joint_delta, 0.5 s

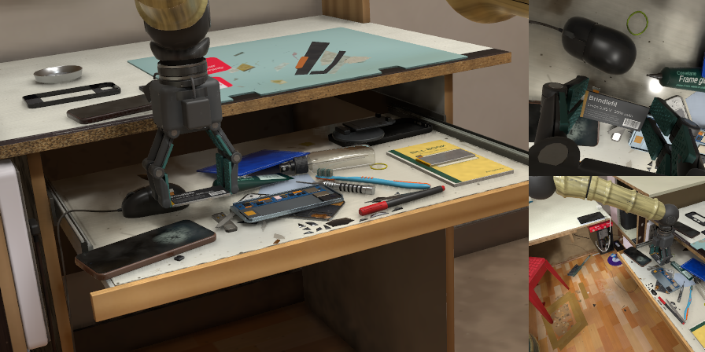R joints 105 26 -52 54 50 -66 -21, 722 -873 662, 1 1 -100, -71 -71 -1, 81. Torso joints 426. Camera 227 70 1035, 36 -87 -33, -93 -36 -8

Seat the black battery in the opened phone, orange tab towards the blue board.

R525512496547488522460494
